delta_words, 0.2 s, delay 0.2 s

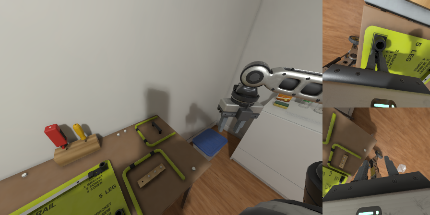R 257 297 299, -1 100 0, 99 1 -10, 46. L -480 526 -155, -1 100 1, -62 -2 79, 8. Base. Head -26 34. Camera 562, 0 55 83, 100 0 0

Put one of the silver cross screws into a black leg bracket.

R left 1 tipaway 0 L away 1 tipaway 0 open 15 B500500500
